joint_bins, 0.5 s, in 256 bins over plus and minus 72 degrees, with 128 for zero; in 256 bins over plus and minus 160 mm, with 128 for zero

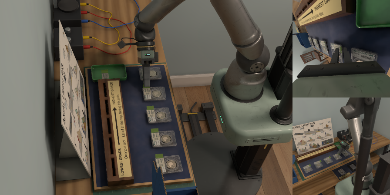R joints 1 27 -27 126 54 67 -67, 408 -22 864, 1 67 -74, -1 -74 -67, 14. Torso joints 447. Camera 642 1015 2043, -15 -63 -76, -99 14 7

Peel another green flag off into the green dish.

128 128 128 128 128 128 128 0 128
